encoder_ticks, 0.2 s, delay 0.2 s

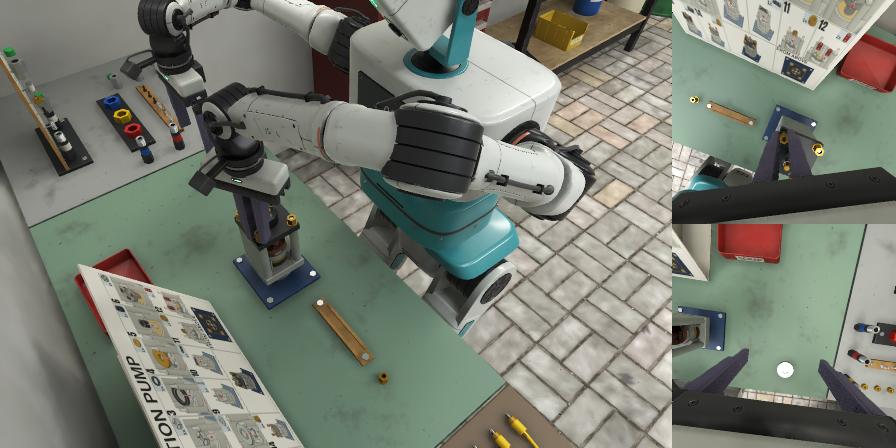R joints 118 75 -102 114 -77 101 -142, 378 -361 192, 0 0 -100, 4 -100 0, 128. L joints 126 1 -113 88 128 -73 108, 400 -49 189, 0 0 -100, 56 -83 0, 14. Torso joints 341. Base. Camera 574 458 815, -36 -54 -76, -82 57 -1
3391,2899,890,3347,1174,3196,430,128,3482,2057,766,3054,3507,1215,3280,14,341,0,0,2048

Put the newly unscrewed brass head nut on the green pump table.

3391,2900,890,3347,1174,3196,430,128,3485,2056,762,3054,3512,1219,3315,0,341,0,0,2048
